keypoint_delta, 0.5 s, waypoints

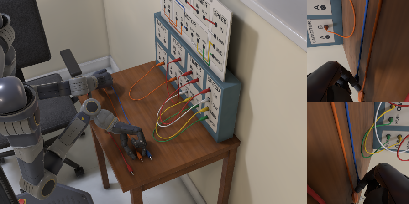R -93 1109 901, 31 64 -70, 92 0 40, 11, tips 14 28 125, 15 65 125, 6 44 74, -10 40 66, -22 39 60. L -265 1109 1300, -28 64 71, -93 0 -37, 11, tips 14 -28 125, 15 -65 125, 6 -43 74, -10 -40 66, -21 -39 59. Base. Camera 1120, -2 69 73, 100 3 0

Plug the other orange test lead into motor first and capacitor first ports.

R501500499510501505490501496t501509500i501490501m500500500r500500500l500500500 L500500500510501504490501496t501489499i501510500m500500499r500500500l499500499 B500500500
